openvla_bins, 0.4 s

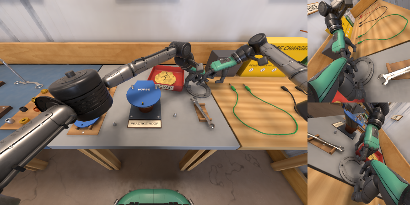R 307 -106 552, -6 68 73, -99 -13 4, 20, tips 17 22 107, 17 71 107, 6 43 75, -10 40 67, -21 39 60. L 202 -82 526, 4 66 75, -93 30 -22, 20, tips 16 -22 106, 17 -71 108, 6 -44 74, -10 -41 66, -22 -39 60. Base. Head 0 34. Camera 372, 0 -68 -73

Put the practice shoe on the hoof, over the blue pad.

128 129 129 128 128 128 54 128 128 128 128 128 128 128 128 128 128 128 128 128 128 128 128 129 129 127 128 129 54 128 128 128 128 128 128 128 128 128 128 128 128 128 128 128 128 128 128 128 128
